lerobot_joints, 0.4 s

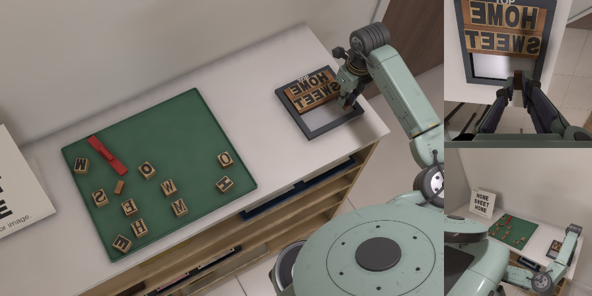R joints 101 105 -79 87 -74 101 -7, 532 -442 72, 1 2 -100, -7 -100 -2, 14. Torso joints 568. Base. Camera 147 267 1226, 36 -27 -89, -61 -79 -1
{"j1.pos": 101.3, "j2.pos": 105.2, "j3.pos": -78.8, "j4.pos": 87.3, "j5.pos": -74.0, "j6.pos": 101.5, "j7.pos": -6.8, "grip.pos": 12, "t1.pos": 567.5, "forward.pos": 0.0, "left.pos": 0.0, "turn_left.pos": 0.0}

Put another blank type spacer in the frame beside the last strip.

{"j1.pos": 100.5, "j2.pos": 105.3, "j3.pos": -80.3, "j4.pos": 82.9, "j5.pos": -75.6, "j6.pos": 101.1, "j7.pos": -6.0, "grip.pos": 0, "t1.pos": 567.6, "forward.pos": -0.2, "left.pos": -0.2, "turn_left.pos": 0.0}
